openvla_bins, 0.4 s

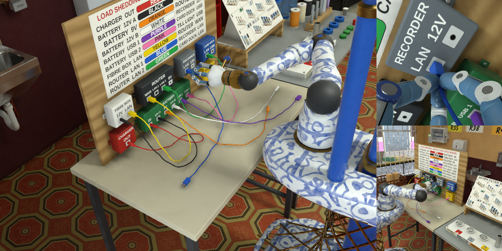R 28 -216 1617, -79 -19 58, 18 84 51, 1, tips 0 -9 146, 8 4 146, -7 4 147. Base. Camera 975, -8 -80 -60

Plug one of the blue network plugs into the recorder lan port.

137 129 119 123 132 123 56 128 114 132 143 137 133 113 137 133 129 128 128
